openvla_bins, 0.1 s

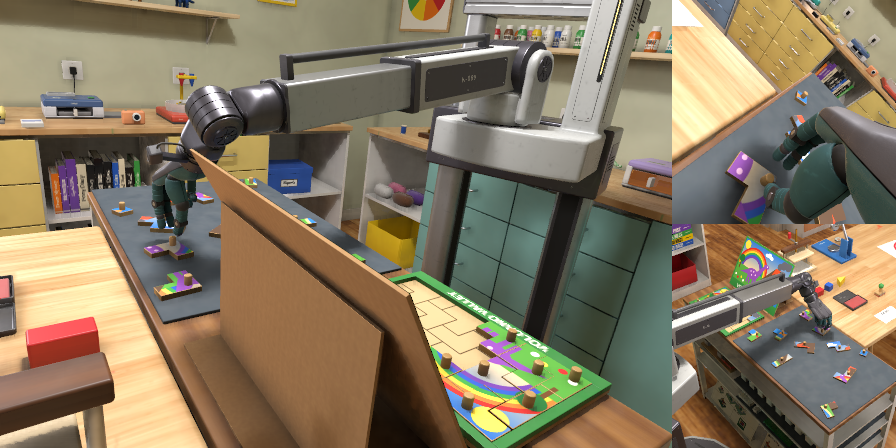R -284 1 816, -9 94 34, -70 -30 64, 24, tips 15 28 122, 24 68 123, 7 67 123, -9 32 78, -18 32 70. Base. Camera 360, 9 -94 -34

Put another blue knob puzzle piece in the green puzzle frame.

128 129 128 128 128 128 68 128 128 128 128 128 128 128 128 128 128 128 128 128 128 128 128 128 128
